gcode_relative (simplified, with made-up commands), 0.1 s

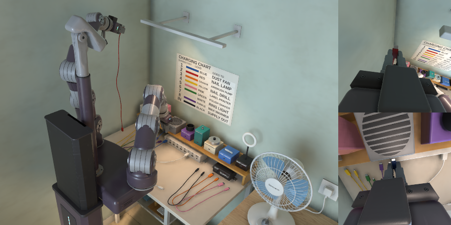R 522 110 101, 25 0 -97, -1 -100 0, 11. L 379 319 674, 87 28 -42, 26 -96 -10, 15. Base. Camera -642 -956 1154, 64 57 -51, 69 -73 4

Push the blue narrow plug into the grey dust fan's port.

T1 G91 G1 X0.7 Y-0.1 Z-0.4 A0.0 B0.0 C0.0 S0.0
T2 G91 G1 X0.0 Y0.0 Z0.0 A0.0 B0.0 C0.0 S0.0
